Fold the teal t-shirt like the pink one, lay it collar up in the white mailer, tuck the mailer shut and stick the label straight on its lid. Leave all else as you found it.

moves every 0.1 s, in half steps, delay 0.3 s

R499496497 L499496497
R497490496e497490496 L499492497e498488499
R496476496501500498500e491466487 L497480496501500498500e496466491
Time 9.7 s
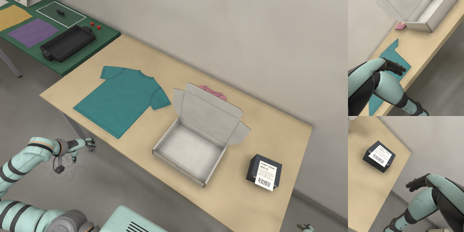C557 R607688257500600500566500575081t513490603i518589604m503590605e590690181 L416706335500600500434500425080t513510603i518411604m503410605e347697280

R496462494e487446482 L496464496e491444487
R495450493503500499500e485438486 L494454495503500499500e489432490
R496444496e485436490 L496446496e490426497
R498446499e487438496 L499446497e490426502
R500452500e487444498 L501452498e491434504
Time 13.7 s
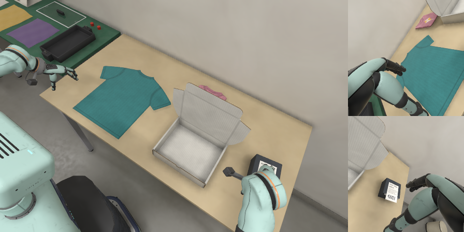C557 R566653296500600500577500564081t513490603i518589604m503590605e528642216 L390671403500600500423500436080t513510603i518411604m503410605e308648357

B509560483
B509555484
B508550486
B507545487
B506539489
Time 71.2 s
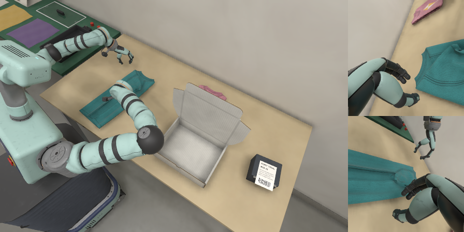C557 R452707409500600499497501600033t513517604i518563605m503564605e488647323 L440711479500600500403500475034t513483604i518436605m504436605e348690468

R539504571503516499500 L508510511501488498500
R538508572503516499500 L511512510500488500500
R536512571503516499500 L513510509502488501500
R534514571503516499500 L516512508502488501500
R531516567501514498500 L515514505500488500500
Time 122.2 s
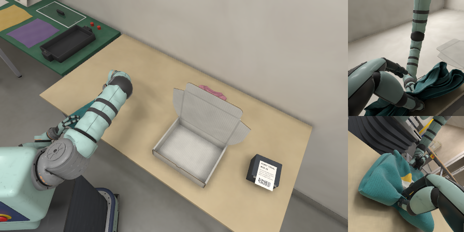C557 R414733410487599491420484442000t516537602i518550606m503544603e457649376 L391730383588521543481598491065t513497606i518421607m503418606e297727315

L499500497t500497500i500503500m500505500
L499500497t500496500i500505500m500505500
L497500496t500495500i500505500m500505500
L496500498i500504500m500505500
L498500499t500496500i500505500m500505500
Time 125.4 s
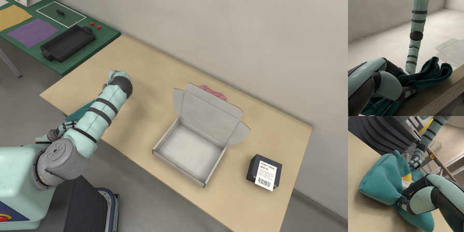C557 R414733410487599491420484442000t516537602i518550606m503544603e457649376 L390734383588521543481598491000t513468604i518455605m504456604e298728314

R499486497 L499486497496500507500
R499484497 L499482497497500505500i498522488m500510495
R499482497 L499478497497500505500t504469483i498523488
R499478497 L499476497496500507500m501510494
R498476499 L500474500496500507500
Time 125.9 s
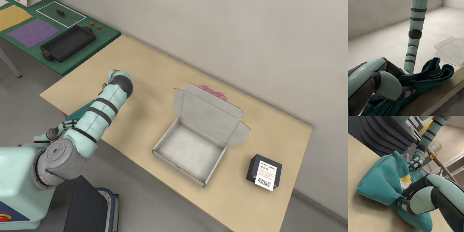C557 R414731410487599491420485442000t516537602i518550606m503544603e458648376 L390732383587525542478597489000t513468604i518456605m504457605e296727315

R498476499 L500474500497500510500m502509495
R501474498 L500472500496500507500
R501474498 L500470500496500507500t504468483m501510495
R499476497 L502470501496500507500
R498478499 L500474500496500507500
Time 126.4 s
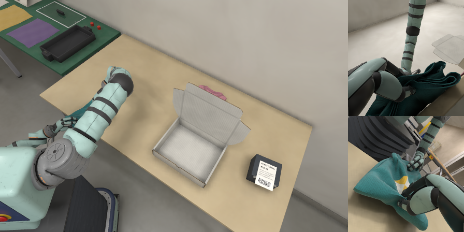C557 R414726410487599491420485442000t516537602i518550606m503544603e459644375 L390726383585533541470594486000t513469604i518456606m505457604e291726317

R500480500 L501478498497500505500
R501482498 L501480498498500504500
hold
L499494497
hold
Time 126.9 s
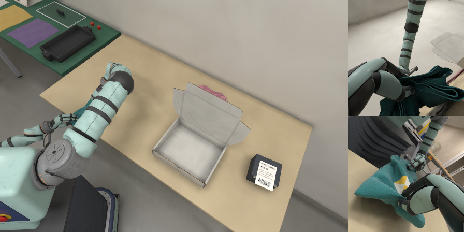C557 R415720410487599491420485442000t516537602i518550606m503544603e460641374 L390720384583539540465592483000t513468604i518456606m505457605e287723321

hold
hold
L499498497499500502500
hold
L498496499
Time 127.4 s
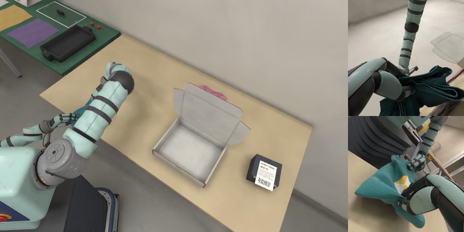C557 R415720410487599491420485442000t516537602i518550606m503544603e460640374 L390719384582540540464592482000t513468604i518456606m505457605e286722322

hold
hold
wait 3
R499492497500502500500 L498492499500502500500
R500486496500506500500 L495488502499504502500
R500484496500508500500 L494486504499506502500
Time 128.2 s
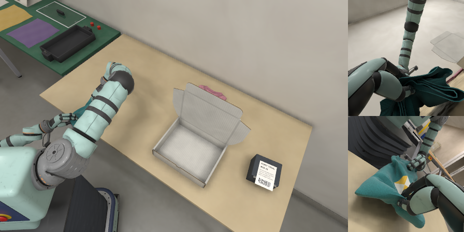C557 R415720410487599491420484442000t516537602i518550606m503544603e460640374 L390719384582541540463591482000t513468604i518456606m505457605e286722322

R500484496500508500500 L494484504499506502500
R498482495499508502500 L491482504498508504500
R498480495499508502500 L488480505500508504500
R498480495500510500500 L486480506499508502500
R496480494500512500500 L486478506499510502500
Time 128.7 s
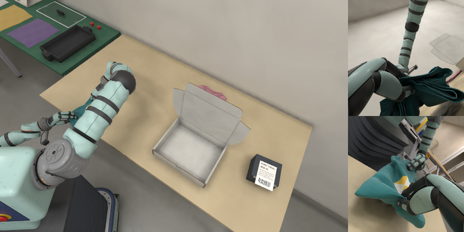C557 R415717410487599492417484446000t516537602i518550606m503544603e462638372 L389717385583542536462591483000t513468604i518456606m505457605e283719327

R495478493499512502500 L486478506498510504500
R492476494499512502500 L482480509498510504500
R491476496499512502500 L479478510500512504500
R489478495499514502500 L479478510499512506500
R486478493499514502500 L477478511497512505500
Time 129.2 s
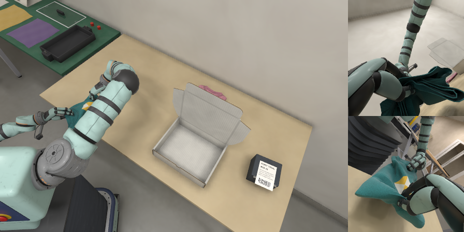C557 R414713409485599492412483455000t516537602i518550606m503544603e466634370 L386712387585545528457589485000t514468604i518456606m505457605e276711336

R484478492499514502500 L474478512498512504500
R483478494500514500500 L471478513500512504500
R480478495500514500500 L470478512500512504500
R477480493499514502500 L469480513499512506500
R474480494501514503500e497486496 L468480515499512506500
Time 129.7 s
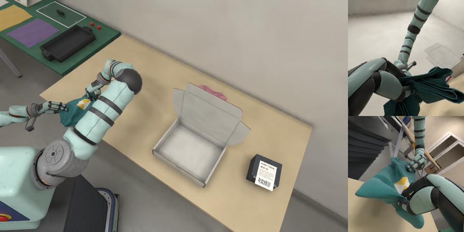C557 R411707408483598494407482467000t516537602i518550606m503544603e469630366 L380707390585549518452587489000t514468604i518456606m505457605e269699344

R474480494502514501500e495482497 L466480514500512504500
R472480493500514500500 L464480514500512504500
R471482495499514502500 L465484512500512504500
R469484496499514502500 L464486514500512504500
R469486496501514503500 L463484515499510506500
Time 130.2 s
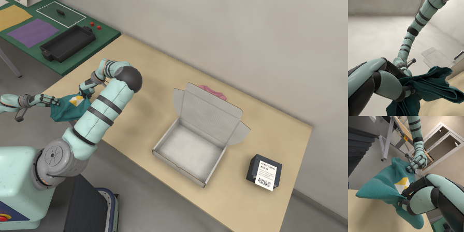C557 R404702407482598496404481480000t516537602i518550606m503544603e469625364 L371702394584554508447584494000t514469604i518456606m505457605e264686350

R469486496501514503500t502526485 L464484514500510504500
R469486496500512500500 L465486512500510504500
R467486495500510500500 L466488510500510504500
R469488496501510503500i498476488 L468488511500510504500
R470490496501510503500 L470490512501508503500
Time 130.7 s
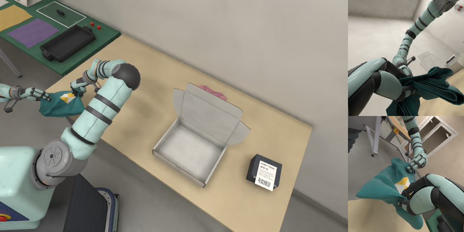C557 R395699406480598499402480493000t515537602i518550606m503544603e468622364 L361699398582557499443582500000t514469604i518456606m505457605e261676352

R473490496500510500500 L472492511503508504500
R476490495500508500500 L474492507501508503500
R479492496502508501500 L477492506501506503500
R481494497502506501500 L480492504501504503500
R488494496 L490494502
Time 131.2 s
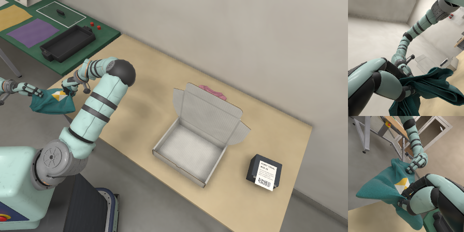C557 R387697406480598500402480503000t515538603i518550606m503544603e464620365 L351697402580560493440580506000t514469604i518456606m505457605e260671354

hold
L501496498
hold
hold
hold
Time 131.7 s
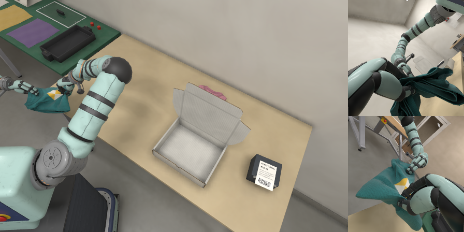C557 R383696406479598502402479507000t515538603i518550606m503544603e462618366 L347696403578561490439579508000t514469604i518456606m505457605e260669354

R503498499 L502496496
hold
L502498496
hold
hold
L501496498
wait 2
B499495495
B498486487
B497477479
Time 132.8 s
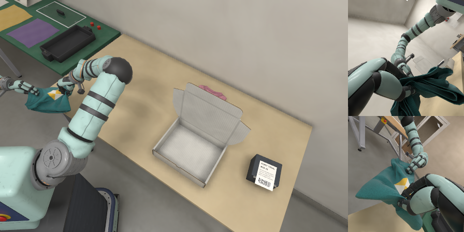C557 R383696406479598502402479507000t515538603i518550606m503544603e462618366 L348696403578561490439579508000t514469604i518456606m505457605e260669354

B495468470
B493459462
B492452456
B491446450
B490441445
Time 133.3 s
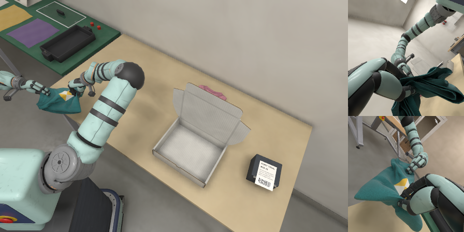C557 R400696404480598503403480513000t515538603i518550606m503544603e477619358 L364696404578561485440579512000t514469604i518456606m505457605e275669360

B489438441
Rm501492496 B488436439
B488434439
B488434439
B489437441
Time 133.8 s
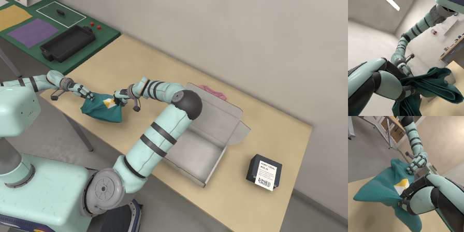C557 R454696390481598507407479532000t515538603i518550606m503544604e520618331 L419696397573561470443579523000t514469604i518456606m505457605e322669372

R497496496500502500500 B490441444
B490445448
B491451454
B493458461
B495467469
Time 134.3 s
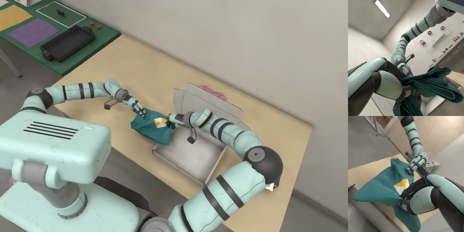C557 R512696361482598512418479553000t515538603i518550606m503544604e562618288 L480696375564562454450579536000t514469604i518456606m505457605e379669374

B496475477
B498484486
B499494494
hold
hold
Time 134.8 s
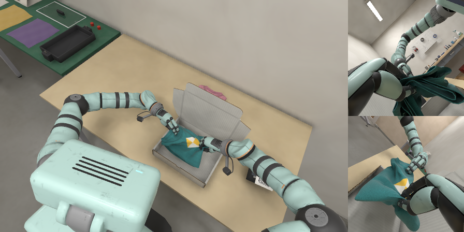C557 R543696336484598514426479564000t515538603i518550606m503544604e582618258 L513696356557562446456579543000t515469604i517456606m505457605e413669368

hold
hold
hold
hold
hold
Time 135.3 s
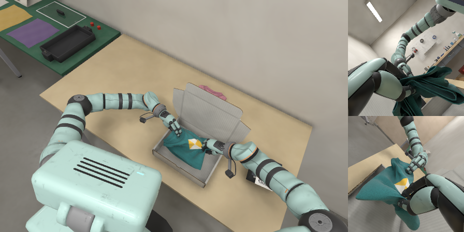C557 R544696335485598514427479565000t515538603i518550606m503544604e584618256 L514696355557561445456579543000t515469604i517456606m505457605e415669368

hold
hold
hold
hold
R502500501 L504498502502500501500
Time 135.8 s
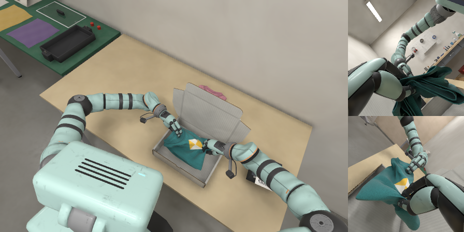C557 R544696335484598514427479565000t515538603i518550606m503544604e584618256 L515696354557561445456579543000t515469604i517456606m505457605e415669368

R504502506 L505500507503500504500
R506504510 L506500510503498504500
R506506510 L507502513504498504500
R505508512 L507504513504500504500
R505510512 L509504513504500504500
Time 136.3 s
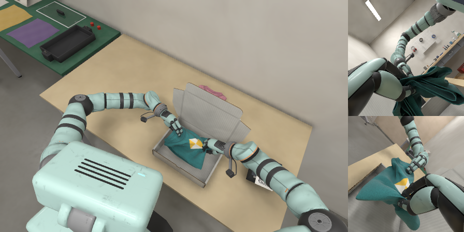C557 R545696336485598514427479565000t515538603i518550606m503544604e583619256 L515696355556562445455578544000t515469604i517456606m505457605e416668368

R508512511 L509506513
R508512511 L509508513504498504500
R505514512 L510508512504498504500
R507516513 L507510513504498504500i498523488
R508518511 L507512513504498504500
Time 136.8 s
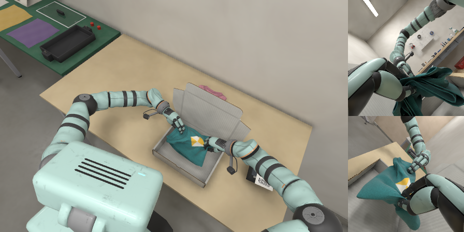C557 R547700340484598514427479565000t515538603i518550606m503544604e584623260 L518699360554566448452575546000t515469604i517456606m505457605e420668368

R506520510 L508514511504498504500
R504520509 L506516510504498504500
R505522507 L504516509506500505500
R504522506 L504516506506500505500
R502522505 L504518504504498504500
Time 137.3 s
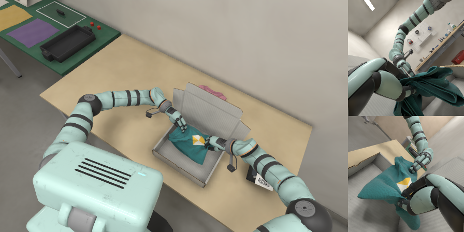C557 R549706344484598514426479564000t515538603i518550606m503544604e584628263 L521703364552570451448571548000t515469604i518456606m505458605e425668368

R501524503 L503518504504498504500
R501524503 L500520500504498504500
R500524500 L499520497504498504500
R499522497500498500500 L498518499504500504500
R499522497 L497518496506500505500
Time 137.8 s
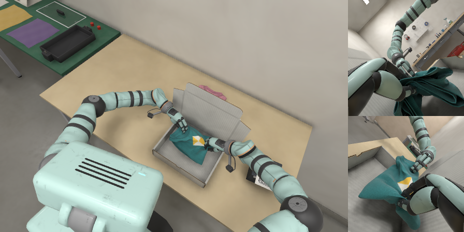C557 R550713346484598514427479565000t515538603i518550606m503544604e584634266 L522709367549575455445566550000t515469604i518456606m505458605e428669368

R497522496 L496518494506498505500
R495522493 L495518493504498504500
R495518493 L493518492504500504500
R495518493 L494516490504500504500
R495516493 L494514490504498504500
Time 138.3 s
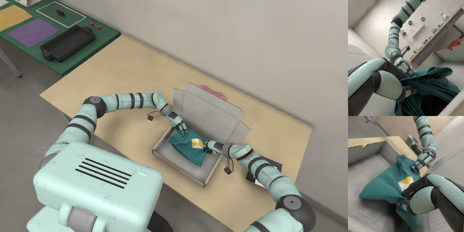C557 R550721346484598513426479564000t515538603i518550606m503544604e584640268 L521716366546579459441562552000t515469604i518456606m505458605e429670367

R496516491 L494514490504498504500
R496514491 L494512490504500504500
R495512493 L495510488504500504500
R495510493 L494510490504498504500
R496508491 L494510490503500504500
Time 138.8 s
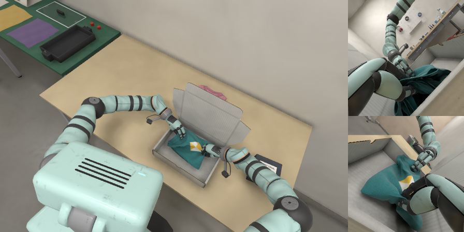C557 R549726344484598513426479564000t515538603i518550606m503544604e584644268 L520721364543582462438557554000t515469604i518456606m505458605e427671367

R496506491 L496508491503500504500
R495506493 L496506491504500504500
R496504494 L496504491504500504500
R496504494 L496502494503498504500
L497502496503498504500
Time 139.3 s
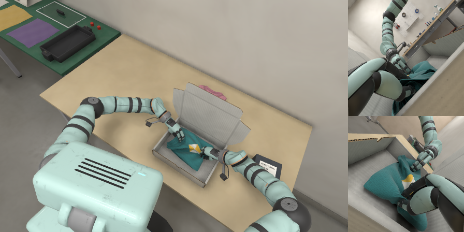C557 R548730343484598514426479564000t515538603i518550606m503544604e585646268 L518725362540585465436553556000t514469604i518456606m505458605e426671367

R497500496 L497500496
hold
hold
hold
hold
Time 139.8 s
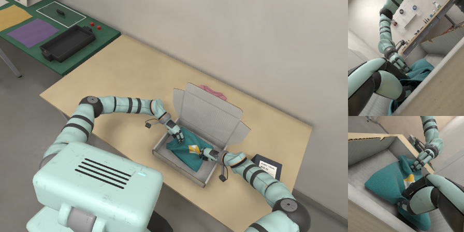C557 R547731342484598514426479564000t515538603i518550606m503544604e585647267 L518726362538587468434550556000t514469604i518457606m505458605e425670368

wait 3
R500496500 L500494500502500501500
R501494503 L503490504
R503494504 L504490504501498503500
R504494504 L506490505503498504500
R504496504 L507492508
R503496504 L508492511503500504500
R503496504 L507494513503498504500
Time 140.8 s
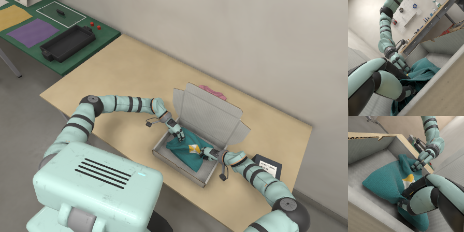C557 R548730343484598513426479564000t515538603i518550606m503544604e585647268 L519725363537588469433548556000t514469604i518457606m505458605e426669368

R504498506 L506498510504498502500
R504500506 L506500510504498502500
R504500504 L506502510503498504500
R504500502 L506504510503498504500
R502502501 L505504507503500504500
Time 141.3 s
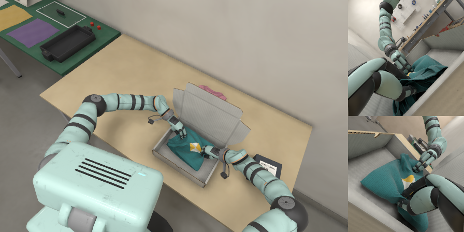C557 R549730345484598513426479564000t515538603i518550606m503544604e584647269 L521725366535589471431545557000t514469604i518457606m505458605e429668368

R501502503 L503504504504500502500
R501502503 L501506503504498502500
R500502500 L502506501503498504500
L501504498
R499500497 L497502496502500501500
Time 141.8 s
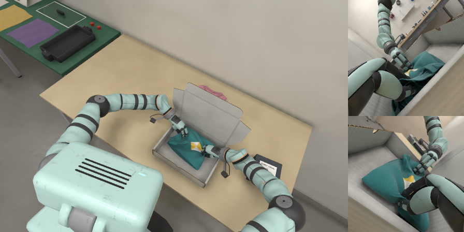C557 R550732346484598514426479564000t515538603i518550606m503544604e584649270 L523727369533591474430542557000t514469604i518457606m505458605e433668368

R498498495 L495500493
R496498494 L494498490
R496498491 L493496487
R494498490 L491496487
R494498490 L489498486
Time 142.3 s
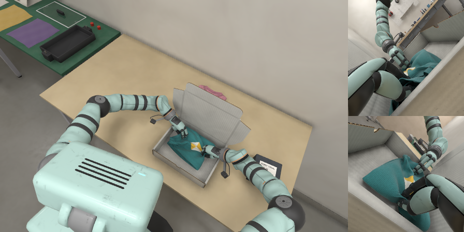C557 R550732346484598514426479564000t515538603i518550606m503544604e584649270 L522728369532591475429540557000t514469604i518457606m505458605e433668367

R494498490 L490498484
R494498490 L490498484
R495496488 L491498487
R495496488 L491498487
R496498491 L491496487
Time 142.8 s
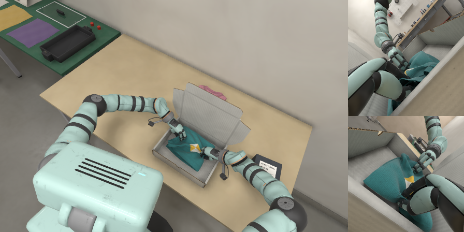C557 R549732344484598514426479564000t515538603i518550606m503544604e584649269 L520728365532591475428540557000t514469604i518457606m505458605e429668368

R495498493 L493496487
R495498493 L495498488
R496498494 L494498490
hold
hold
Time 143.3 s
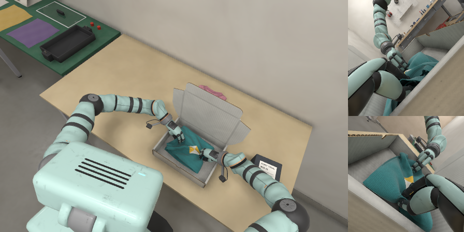C557 R547732342484598514426479564000t515538603i518550606m503544604e585648267 L518729362532591475429540557000t514469604i518457606m505458605e426667368

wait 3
L501496498
L503494495t502473487i498518491m499507496
L503494495t500489496i500505497m499499499
L503494495t498498499i500497499m499496500
L503494495t498506500i499490500m499489501
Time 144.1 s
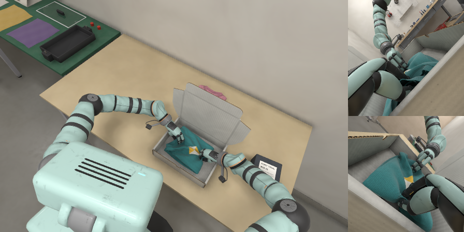C557 R547732341484598514426479564000t515538603i518550606m503544604e585648267 L518729361532591475429540557000t514469604i518457606m505458605e426667368

L503494495t498503501i499495500m499494501
L503494495t498508500i499491499m499491500
L504494496t499503500i500497500m500498500
L505494494t500507500i500493500m500494500
Lt500502500i501498500m500498500
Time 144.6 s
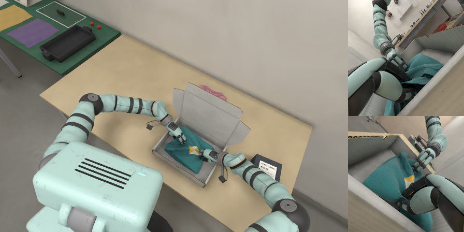C557 R547732341484598514426479564000t515538603i518550606m503544604e585648267 L519728360532591475429540557010t513472605i517449606m504449605e426667368

L503496495t501506500i500494500m500493500
L503494495t500502500i500499500m500498500
L503494495t500507500i500494500m500494500
L502494496t500505500
L496494498m500496500
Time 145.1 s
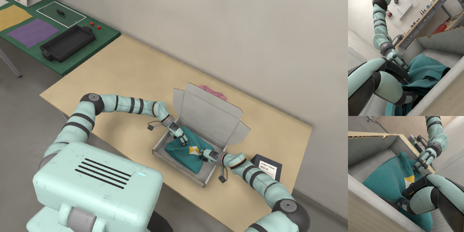C557 R547732341484598514426479564000t515538603i518550606m503544604e585648267 L520727359532591475429540557024t513479604i518442605m503442605e427667368

L493494501
L489494504501498503500
L488492505
L488490505
L488490505502500501500
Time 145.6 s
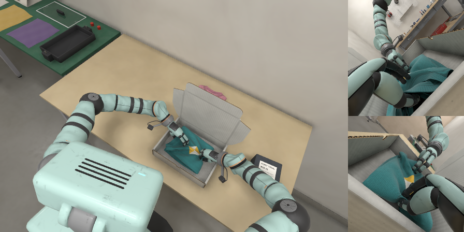C557 R547732341484598514426479564000t515538603i518550606m503544604e585648267 L520727360531592475428540557035t512484604i518437605m503437605e427666369

L488488505504498502500
L489486504
L489486504501500503500
L489484504501500503500
R500496496t501519490i499481492m501495497 L489482504501498503500
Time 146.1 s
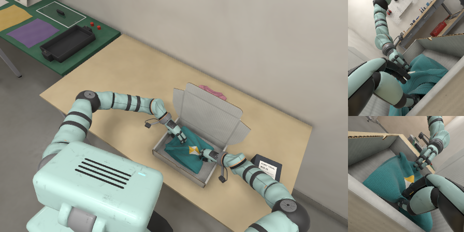C557 R547732341484598514426479564000t515538603i518550606m503544604e585648267 L517725362530592477427538557035t512484604i518437605m503437605e424664369

R503496495t499504498i499492497m500501500 L489482504501498503500
R503496495t498492501i501500499m500506501 L489480504
R503496495t498491502i503499500 L492478503501498503500
R502496496t498487502i502504500m500509501 L493476501503498504500
R502496496t499492501i501503500m500504501 L493476501
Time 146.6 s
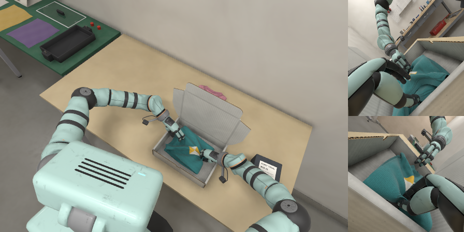C557 R548732341484598514426479564000t515537603i515550606m503545604e585648267 L514721363528593478425536556035t512484604i518437605m503437605e421660370

R503496495t500493500i501506499m500505500 L493474501502500501500
R503496495t500499500i500502500m500501500 L493474501
R502496496t500496500i500505500m500505500 L494474499501498503500
R502496496t500498500m500503500 L494474499
R503496495t500495500i500506500m500506500 L494474499501500503500
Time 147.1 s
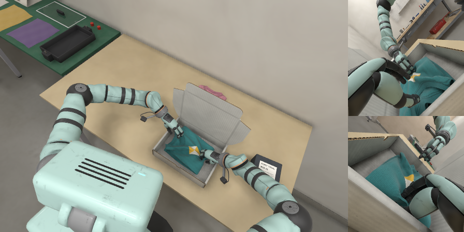C557 R549732340484598514426479564018t513524604i518554605m503554605e586648266 L512715365527594480424533556035t512484604i518437605m503437605e419655370

R503494495 L495472497502500501500
R504494496 L495474497502498501500
R504492496499500497500t500497500 L496476498
R504490496 L497482496501500503500
R505488494498500499500 L495488497503500504500
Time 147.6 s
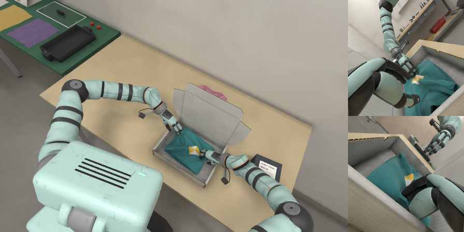C557 R550732339484598514426479564028t512520604i518560605m503560605e586647265 L510708365526595482423531555035t512484604i518437605m503437605e417649370

R506486492496500498500 L494488499503498504500
R505482494497500496500 L494486499503498504500
R505480494 L493484496503498504500
R505478494499500497500 L493482496502498505500
R505474494497500496500t500501500 L492482498504498506500
